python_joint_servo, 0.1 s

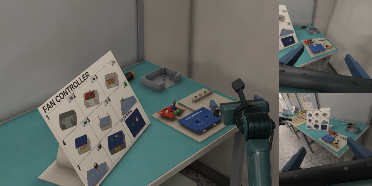R joints -11 43 72 132 -64 88 -21, 293 -362 1158, 74 62 -25, 65 -75 5, 110. L joints 21 44 7 141 -99 68 4, 397 154 1131, 60 -76 -26, -77 -63 7, 110. Torso joints 374. Base. Camera -37 1184 1783, 51 -70 -49, -81 -58 -2
right.servo_j([-0.189, 0.758, 1.261, 2.301, -1.118, 1.538, -0.363])
right.gripper.move(0.110)
left.servo_j([0.360, 0.762, 0.124, 2.455, -1.732, 1.185, 0.073])
left.gripper.move(0.110)
torso.move(0.374)
base.move(0.000, 0.000, 0.000)

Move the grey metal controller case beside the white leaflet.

right.servo_j([-0.190, 0.759, 1.256, 2.298, -1.120, 1.537, -0.366])
left.servo_j([0.364, 0.761, 0.117, 2.452, -1.736, 1.185, 0.074])
base.move(0.032, -0.014, 0.029)
